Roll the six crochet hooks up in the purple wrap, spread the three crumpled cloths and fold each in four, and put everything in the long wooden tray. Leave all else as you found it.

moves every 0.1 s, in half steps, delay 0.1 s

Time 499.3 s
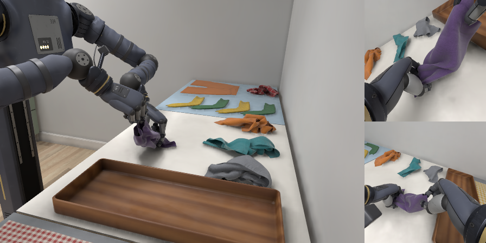C520 R470566430512589545598498478000t516541623i516556625m507545563r490543556l478542551e387537353 L478596458494598480404500528011t515471624i516432625m507457567r490458560l479459554e463545556

Lm500499500r500500499
L500498500t500496499i500505499
Lt500495499i500506499l500500499
hold
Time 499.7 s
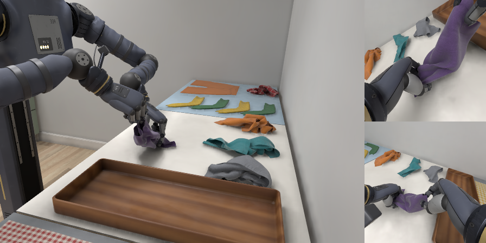C520 R470566430512589545598498478000t516541623i516556625m507545563r490543556l478542551e387537353 L478596458494598480404500528011t515470624i515433625m507456566r490458559l479459554e463545556

hold
hold
Li500504499m499499500
Lt500498500
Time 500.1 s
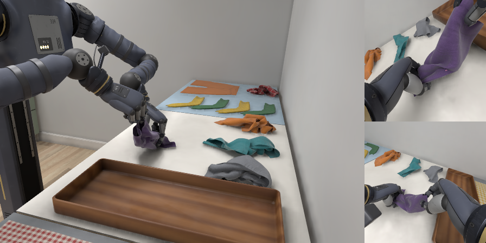C520 R470566430512589545598498478000t516541623i516556625m507545563r490543556l478542551e387537353 L478596458494598480404500528007t515467623i516434625m507456566r490458559l478459553e463545556

hold
Li500504499
Lm500500501
Lt500497499i500505499
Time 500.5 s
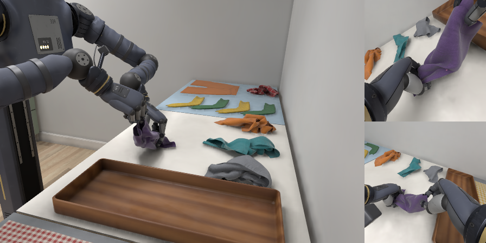C520 R470566430512589545598498478000t516541623i516556625m507545563r490543556l478542551e387537353 L478596458494598480404500528007t515467624i516435625m506456565r490458559l478459553e463545556

hold
hold
hold
hold
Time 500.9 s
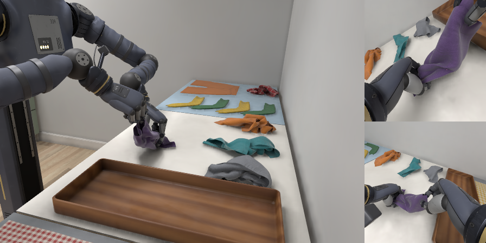C520 R470566430512589545598498478000t516541623i516556625m507545563r490543556l478542551e387537353 L478596458494598480404500528006t515467623i516435625m507456566r490458559l478459553e463545556

L500496500t500499500
L501492502i500504500
L501490502
L501492502i500504499l500500501
L501490502t501498500i500505499m500500502r500500501
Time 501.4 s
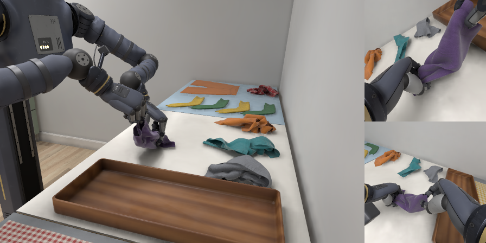C520 R470566430512589545598498478000t516541623i516556625m507545563r490543556l478542551e387537353 L478595458494598480404500528007t515467624i516435626m507456565r490458559l478459553e463544556

L501488502
L500488500
L498490501
L499488503t500497499
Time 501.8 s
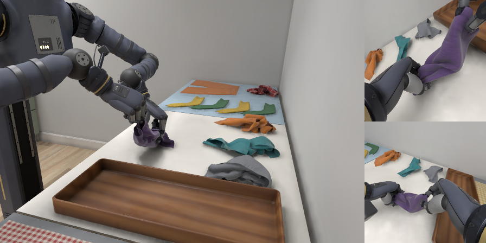C520 R470566430512589545598498478000t516541623i516556625m507545563r490543556l478542551e387537353 L478592459494598480404500528006t516467624i516435625m507457566r490458560l478459554e464543557

L501486502
L501486502
L501488502t500497499i500506498
L501486502t500496499i500507498m499499500r500500499
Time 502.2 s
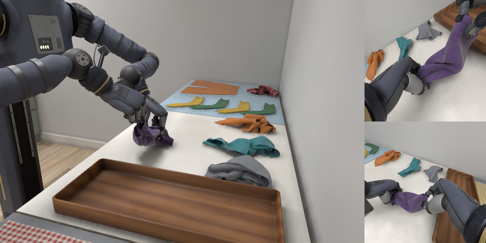C520 R470566430512589545598498478000t516541623i516556625m507545563r490543556l478542551e387537353 L478590459494598480404500528006t515466624i516435625m507457566r490458560l478459554e464542557

L499484503t500495499i500508498m499499499l501500499
L500484504t500494498i501508498m500499498r499499498l500499498
L502484504t501493498i501509498m500499498r499499498
Lr500499498l500499498
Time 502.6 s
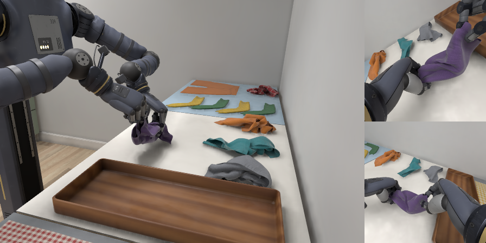C520 R470566430512589545598498478000t516541623i516556625m507545563r490543556l478542551e387537353 L478587460494598480404500528004t515465623i516437625m507456565r490458558l478459553e465541558

L500496500m500499499r500499498
Lt500494499
Ll500500499
hold
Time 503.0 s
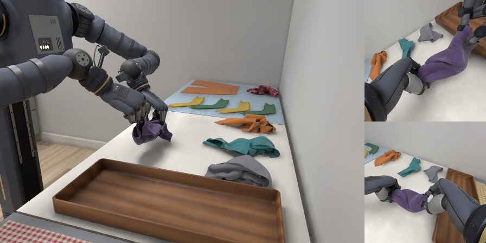C520 R470566430512589545598498478000t516541623i516556625m507545563r490543556l478542551e387537353 L479586460494598480404500528003t515464623i516438625m507455563r490457556l478458551e465541558

Li501508498
Lt501494498
hold
hold
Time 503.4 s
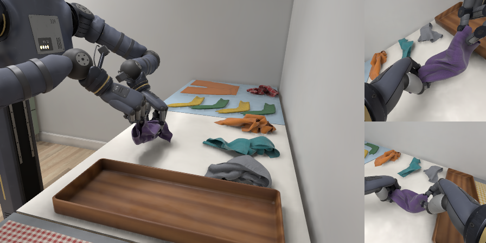C520 R470566430512589545598498478000t516541623i516556625m507545563r490543556l478542551e387537353 L479586460494598480404500528001t515463623i516439625m507455563r490457556l478458551e465541558

hold
hold
hold
hold
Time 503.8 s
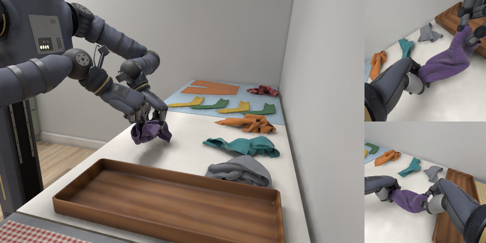C520 R470566430512589545598498478000t516541623i516556625m507545563r490543556l478542551e387537353 L478586460494598480404500528000t516462623i516439625m507455563r490457556l478458551e465541558

hold
R501494502 L502492499
R501488502500502500500 L506484499500502500500
R503486501500504500500 L509482500500506500500e509480505
R503488503500506500500 L512484501500508500500
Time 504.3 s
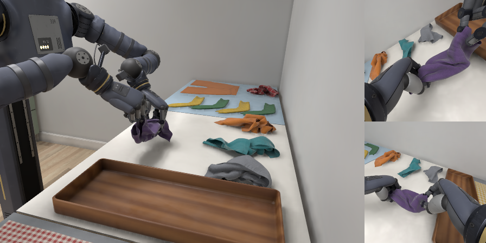C520 R470564430512589545597498477000t516541623i516556625m507545563r490543556l478542551e388537353 L480583460494598480405500530000t516462623i516439625m507455563r490457556l478458551e466539558

R506488504500508500500 L518484501500510500500
R507488506498508501500 L522484499500512500500
R509488505498510501500 L524484500500514500500
R510490507498512501500 L527486501500516500500
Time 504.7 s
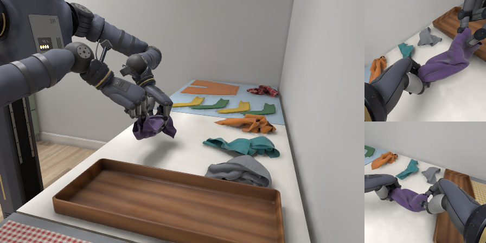C520 R472561431515589543596498471000t516541623i516556625m507545563r490543556l478542551e392538355 L484580460492598481408500539000t516462623i516440625m507455563r490457556l478458551e467535560

R510490507498512501500 L530484500500518500500m499500500
R510490509498512501500 L532486499500518500500
R515490509498514501500 L534488498498520501500
R516492511498516501500 L534488498498522501500
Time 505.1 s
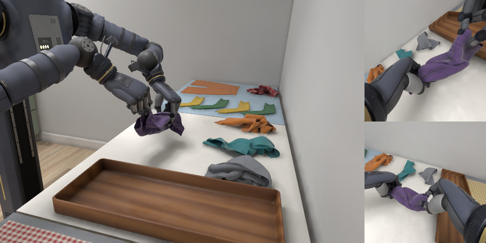C520 R475559433518590541592499461000t516541623i516556625m507545563r490543556l478542551e398540359 L491577459489598482414500552000t516463623i517440625m506455563r490457556l478458551e468530562

R514492511498516501500 L537488499500522500500
R514492511496516502500 L539488498500522500500i500507498
R516492511496516502500 L538488497500522500500
R516492512498518501500 L538490497499524498500
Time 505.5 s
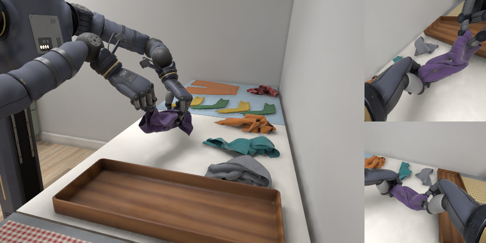C520 R478558435522590537587498452000t516541623i516556625m507545563r490543556l478542551e406541364 L498575459486598484423499564000t515463623i516440625m506455562r490457556l478458551e470526562

R516494512498518501500 L540490496499524498500t501494499
R517494514496516502500 L537492495500524500500e511482486
R517494514496516502500 L536490493500524500500e513482481
R515494515498516501500 L536492493499522498500t501493498
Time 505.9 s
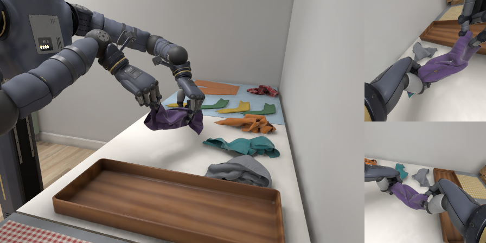C520 R482556438526591531580498439000t516541623i516556625m507545563r490543556l478542551e414542371 L507573458484598487438500578001t515463624i516440625m506455562r490457556l478458551e473522559

R517494514498516501500 L534492494499522498500i501508498
R517494514498516501500 L533492494500522500500
R517496514498516501500 L531492495500520500500
R515496513498514501500e527492527 L528494494500520500500
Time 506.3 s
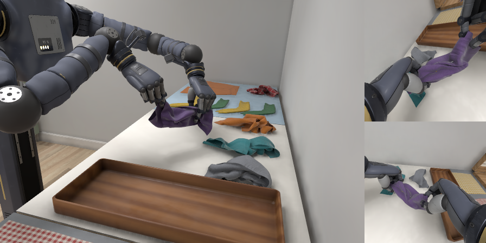C520 R486555440529592528573498431000t516541623i516556625m507545563r490543556l478542551e421543379 L514572457482598489450500586001t515463624i516440625m506455562r490457556l478458551e475522553

R513496514499512503500 L528496494500518500500
R514496511499512503500 L525496493500516500500
R513496510498510501500 L520496496502514499500
R511496510500510500500 L518496496501512497500
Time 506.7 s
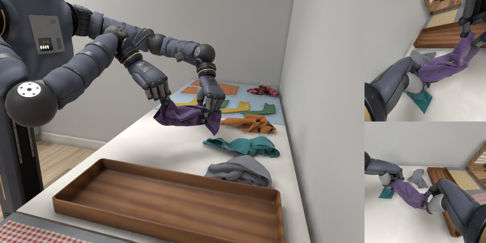C520 R489554443530592524566498425000t516541623i516556625m507545563r490543556l478542551e425541384 L520571456480598492461500592001t515463624i516440625m506455562r490457556l478458551e476522547

R508498509500508500500 L514496496500510500500
R507498506498506501500 L509498496500510500500
R506498504 L507498497
R503500503500502500500 L505498498500504500500
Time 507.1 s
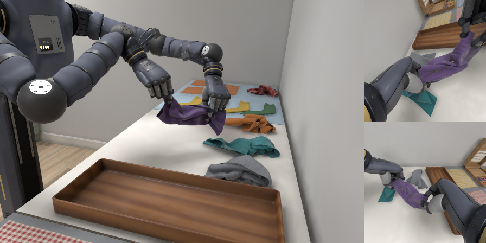C520 R491554445530593521561498421000t516541623i516556625m507545563r490543556l478542551e428541388 L523570455481598494469500595001t515463624i516440625m506455562r490457556l478458551e477522543

L502498499
hold
hold
hold
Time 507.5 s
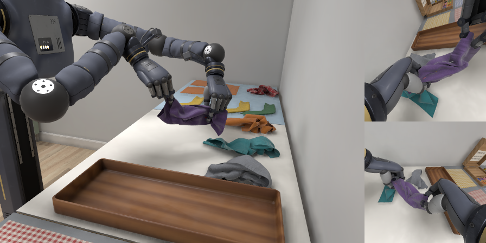C520 R491554445531593521561498421000t516541623i516556625m507545563r490543556l478542551e428541388 L523570455480598494470500595001t515463624i516440625m506455562r490457556l478458551e477522542

hold
hold
B500500498
B500500490
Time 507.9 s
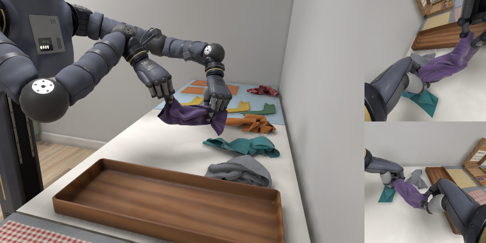C520 R491554445531593521561498421000t516541623i516556625m507545563r490543556l478542551e428541388 L523570455480598494470500595001t515463624i516440625m506455562r490457556l478458551e477522542

B500500476
R498498496 B500500461
L498500495 B500500449
L498500495 B500500440
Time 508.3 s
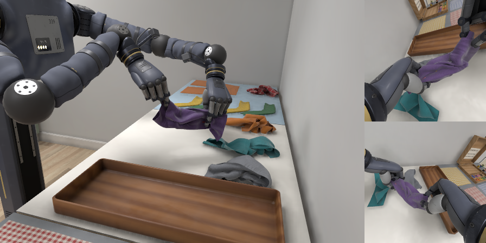C520 R485554428533593517550498414000t516541623i516556625m507545563r490543556l478542551e417541381 L518570434480598496483500598001t515463624i516440625m506455562r490457556l478458551e482522530

L498498496 B500500433
R497500499 B500500429
R497500499500502500500 Lt501492498 B500500427
B500500428
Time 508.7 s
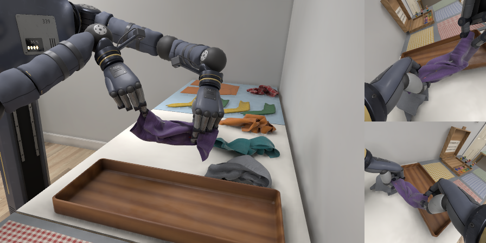C520 R472554406536593510532498405000t516541623i516556625m507545563r490543556l478542551e395541373 L506570406479598500502500600001t515463624i516440625m506455562r490457556l478458551e490522503

B500500433
B500500440
B500500450
B500500461
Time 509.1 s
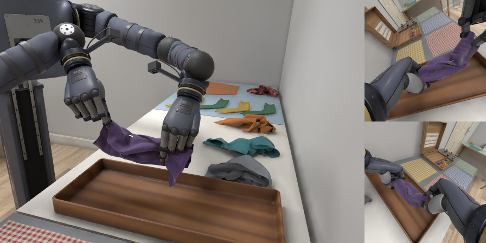C520 R456554388537593504514498401000t516541623i516556625m507545563r490543556l478542551e374541369 L489570381480598504520500598001t515463624i516440625m506455562r490457556l478458551e491522480

L502500504 B500500474
R503500503 Li500509497 B500500488
R504500505500498500500 L504500505
Li501509497
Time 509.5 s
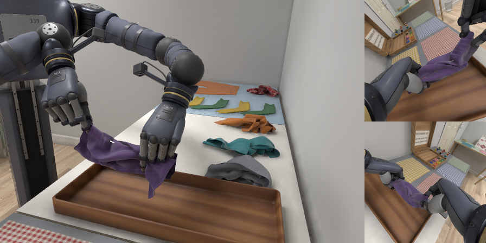C520 R452554384537593502510498400000t516541623i516556625m507545563r490543556l478542551e368541369 L484570375480598505525500597001t514463624i516440625m506455562r490457556l478458551e491522474

hold
hold
hold
hold
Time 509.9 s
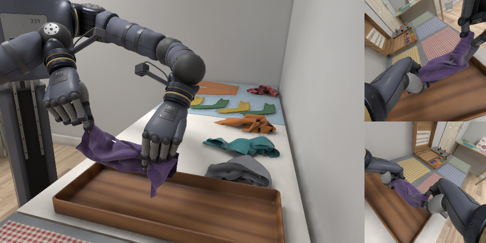C520 R452554384537593502510498401000t516541623i516556625m507545563r490543556l478542551e368541369 L484570376480598505525500597001t514463624i516440625m506455562r490457556l478458551e491522474

hold
hold
hold
R499510503 L501510502
R500522504 L502520504
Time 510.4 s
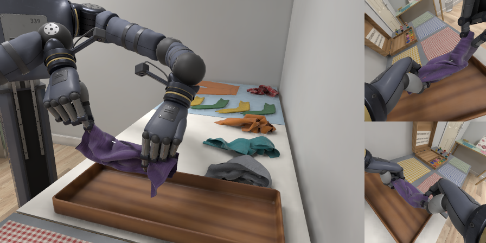C520 R452554384537593502510498401000t516541623i516556625m507545563r490543556l478542551e368542369 L485570376480598505525500597001t514463624i516440625m506455562r490457556l478458551e491522474

R502526504 L502524504500502500500
R501524502 L501524502
R500524500 L500524500
R498524501 L500522500
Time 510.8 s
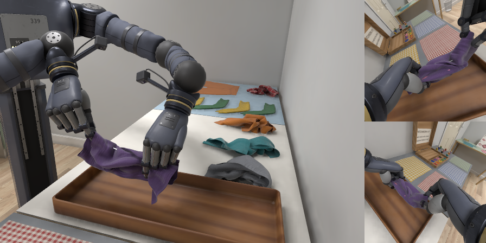C520 R452561385537593502510498401000t516541623i516556625m507545563r490543556l478542551e367544370 L485577376480598505526500597001t514463624i516440625m506455562r490457556l478458551e490525474

R499524503 L500520500500502500500
R501524502 L500520500
R499522498 L500522500
R497522497 L501522497
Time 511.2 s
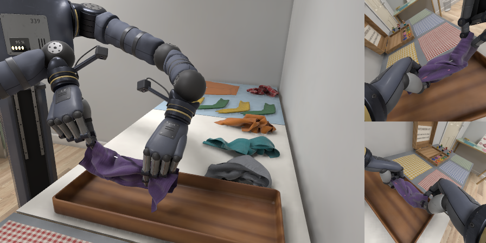C520 R452566385537593502510498401000t516541623i516556625m507545563r490543556l478542551e365547371 L485582376480598506527500596001t514463624i516440625m506455562r490457556l478458551e489528473

R498522496 L499520494
R498524495e490504498 L499520492
R498522495e489502496 L499520492
R497520493 L496518491
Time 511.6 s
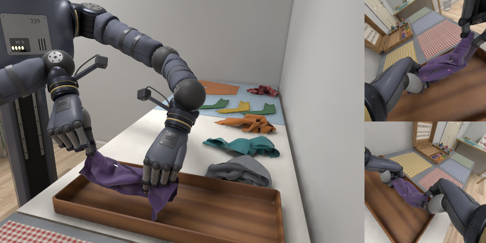C520 R452571384537593502510498401000t516541623i516556625m507545563r490543556l478542551e363548371 L485586375480598506526500596001t514463624i516440625m506455562r490457556l478458551e487530471

R497520493 L497516493
R495518493 L497516493
R496516495 L497514493
R498514495 L499512492
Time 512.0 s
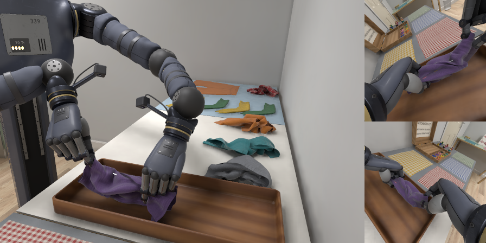C520 R451575382537593502510498401000t516541623i516556625m507545563r490543556l478542551e360550371 L484590373480598506527500596001t514463624i516440625m506455562r490457556l478458551e485531469

R498514495 L499512492
R498514495 L497512493
R498512495 L498510495
R498510495 L499510494
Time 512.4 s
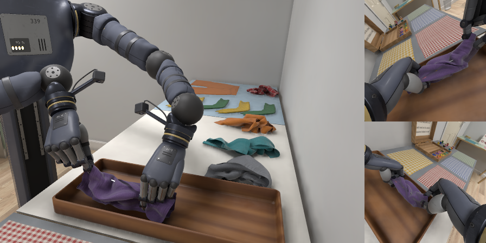C520 R451578381537593502510498401000t516541623i516556625m507545563r490543556l478542551e359550371 L484592371480598506526500596001t514463624i516440625m506455562r490457556l478458551e483532466

R498510495 L498508495
R498510495 L498508495
R498506496
hold
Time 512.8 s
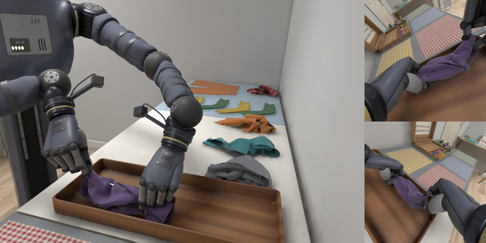C520 R450580380537593502510498401000t516541623i516556625m507545563r490543556l478542551e357551371 L484594370480598505526500596001t514464624i516440625m506455562r490457556l478458551e482533465

L500504500
hold
hold
hold
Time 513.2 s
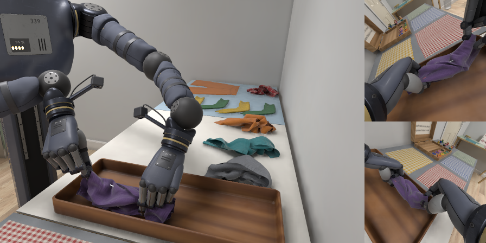C520 R450580380537593502510498401000t516541623i516556625m507545563r490543556l478542551e357551371 L484594370480598505526500596001t514464624i516440625m506455562r490457556l478458551e482533465

hold
hold
hold
hold
hold
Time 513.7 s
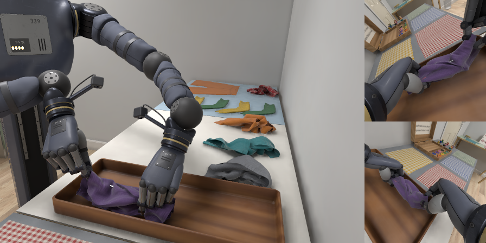C520 R450580380537593502510498401000t516541623i516556625m507545563r490543556l478542551e357551371 L484594370480598505526500596002t514464624i516440625m506455562r490457556l478458551e482533465

hold
hold
hold
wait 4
L502500504
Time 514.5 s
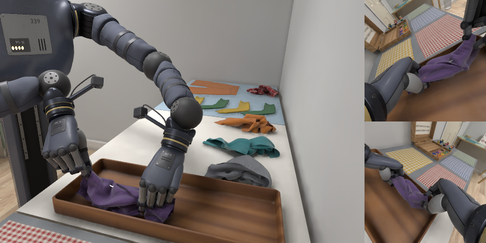C520 R450580380537593502510498401000t516541623i516556625m507545563r490543556l478542551e357551371 L484594370480598505526500596002t514464624i516440625m506455562r490457556l478458551e482533465

L501498506t501496499i500504499m500501503r500502502l501501502
L501498506t501504500i499498500m500501507r500504505l500501503
L503500507t501507500i499496500m500502509r500502508l500501505
L503500507t501512500i499492500m500500510r500501507l500501504
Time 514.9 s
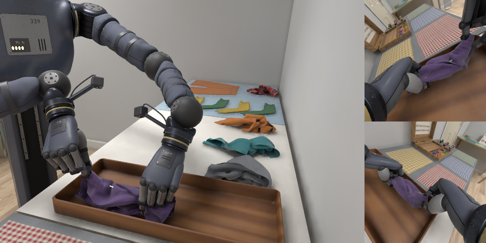C520 R450580380537593502510498401000t516541623i516556625m507545563r490543556l478542551e357551371 L484594371480598506526500596005t515467624i516437625m507457568r490460561l478459554e483533466

L501498506t500507500i499496500m499499508
L500498504t500508500i499492500m499498506r500500502l500500502
L501500506i499494500r500500502
R498506501 L503500507t500506500i499492499r500500501l500500502
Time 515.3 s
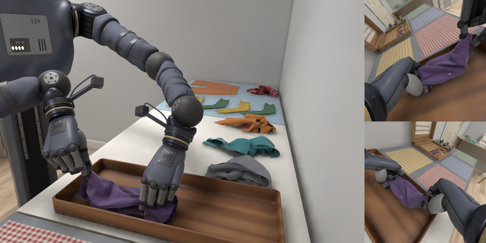C520 R450580380537593502510498401000t516541623i516556625m507545563r490543556l478542551e357551371 L484594373480598505526500596020t515477624i516428625m506456576r490460565l478460557e484533468

R498510501 L503500507i499493499
R498514501 L501498506t500505500i499492499l501500501
R496514500 L500498504t500506501i498492500m500500499l501500501
R496514500 L502500505i499493500
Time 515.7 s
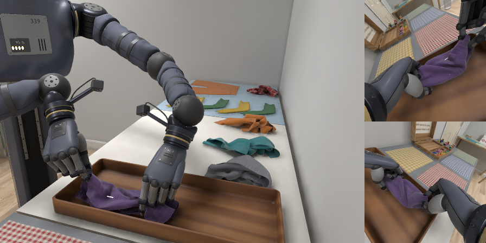C520 R450583380537593502510498401000t516541623i516556625m507545563r490543556l478542551e356552371 L485594374480598505526500596032t515484624i514418625m506456576r490460566l479460559e484533469

R496512502e497500499 L502500505t500504500i499495500m500500498l500501501
R498512501e497498499 L502494504i500498500m500501498e506490504
R498512501 L501490502t500502500i500502501
R496512502500502504500 L500486500i501504501
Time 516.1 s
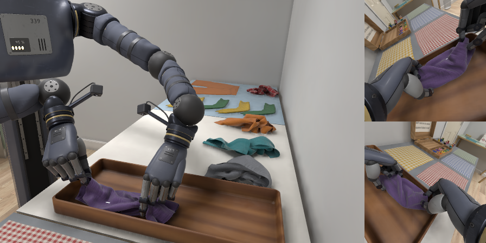C520 R449586380537593502510498401000t516541623i516556625m507545563r490543556l478542551e355552372 L485592375480598505526500596036t515486624i514415625m506456575r490460566l478461560e486532470

R496512502499502507500 L500486500t500502500
R498510501500500509500 L502482499
R498510501500500509500 L504480498i501500500
R498510501500500509500 L504478498t500501500
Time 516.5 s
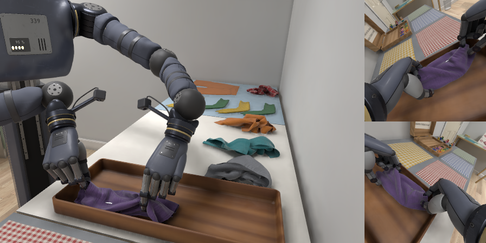C520 R448588380532595502509498400000t516541623i516556625m507545563r490543556l478542551e357553372 L486589375480598506526500596036t515488624i515418626m506456574r490460566l478461560e486530471

R496510502500500509500 L502478499
R496510502500500509500 L503478501i499500500
R496510502500500509500 L506476504
R499506503498500505500 L510472507
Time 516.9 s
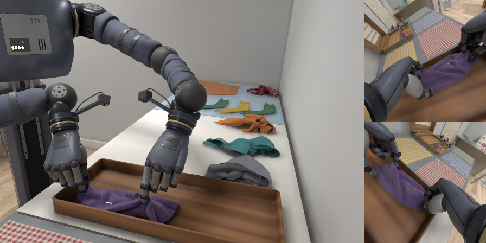C520 R447591380525597501509499400000t516541623i516556625m507545563r490543556l478542551e359553373 L487583375480598506526500596037t515489624i515418626m506456574r490460566l478461560e488528471

L510468509
L509466511
L512466512
L515464513
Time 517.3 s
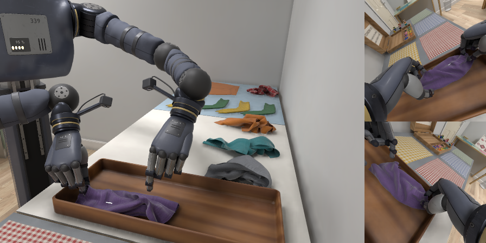C520 R448591381524597500510498400000t516541623i516556625m507545563r490543556l478542551e359553373 L489577377480598505526500596037t515489624i515418626m506456574r490460566l478461560e490525474

L513464514
L508478509
hold
hold
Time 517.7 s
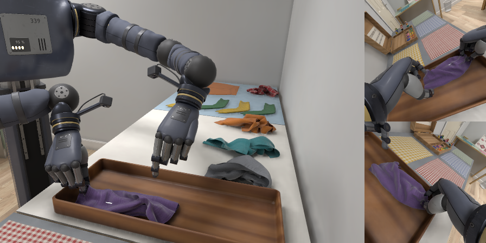C520 R448591381525597500510498400000t516541623i516556625m507545563r490543556l478542551e359553373 L491572379480598505526500596037t515489624i515418626m506456574r490460566l478461560e492523476

hold
hold
hold
R501500506
